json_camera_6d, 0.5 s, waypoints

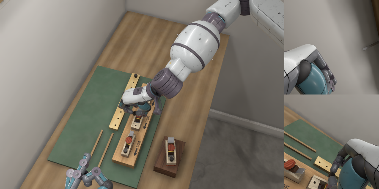R -32 75 1198, -1 58 81, -94 -27 19, 3, tips 24 40 133, 28 71 136, 8 56 79. L -136 166 738, 5 -90 43, 100 5 -1, 0, tips 29 -54 100, 26 -60 154, 8 -54 93. Base. Camera 1130, 1 -58 -81
{"right": {"position": [-0.032, 0.075, 1.198], "rotation": [-0.328, 0.769, -0.549, -0.945, -0.270, 0.186], "gripper": 0.003, "thumb": [0.024, 0.040, 0.133], "index": [0.028, 0.071, 0.136], "middle": [0.008, 0.056, 0.079]}, "left": {"position": [-0.136, 0.166, 0.738], "rotation": [0.009, -0.431, -0.902, 0.999, 0.046, -0.012], "gripper": 0.000, "thumb": [0.029, -0.054, 0.100], "index": [0.026, -0.060, 0.154], "middle": [0.008, -0.054, 0.093]}, "base": [0.000, 0.000, 0.000]}

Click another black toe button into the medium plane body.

{"right": {"position": [-0.029, 0.115, 1.209], "rotation": [-0.328, 0.769, -0.549, -0.945, -0.270, 0.186], "gripper": 0.001, "thumb": [0.024, 0.043, 0.133], "index": [0.028, 0.067, 0.134], "middle": [0.008, 0.056, 0.081]}, "left": {"position": [-0.136, 0.166, 0.738], "rotation": [0.009, -0.432, -0.902, 0.999, 0.046, -0.012], "gripper": 0.000, "thumb": [0.029, -0.055, 0.100], "index": [0.026, -0.060, 0.154], "middle": [0.008, -0.055, 0.093]}, "base": [0.000, 0.000, 0.000]}
